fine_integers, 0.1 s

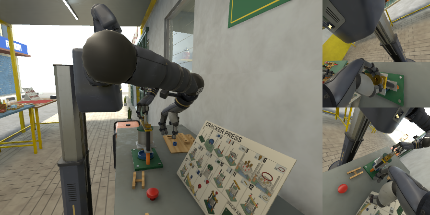R 317 -265 252, 0 0 -100, -39 92 0, 43, tips 14 18 124, 24 76 126, 6 76 125, -10 40 66, -21 39 60. L 250 119 235, 0 0 -100, 75 66 0, 25, tips 16 -26 124, 24 -65 126, 6 -67 125, -10 -40 65, -21 -39 59. Base. Camera 162 -871 466, 20 97 -17, 98 -20 1
31724,-26533,25243,-6194,30755,-52,4259,1447,1805,12414,2397,7554,12551,637,7575,12514,-957,4006,6561,-2136,3910,5968,24954,11864,23455,-12859,-28659,-75,2521,1557,-2589,12428,2359,-6536,12559,629,-6685,12518,-975,-4031,6543,-2088,-3894,5913,0,0,0

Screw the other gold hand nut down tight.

31803,-26628,25152,-6202,30768,-31,4309,1462,1800,12412,2395,7563,12553,706,7643,12487,-959,4011,6573,-2078,3893,5920,25095,11673,23456,-19074,-24968,-66,926,1638,-4338,11945,2281,-5661,12274,629,-5897,12298,-976,-4029,6283,-2088,-3894,5717,-2,0,0
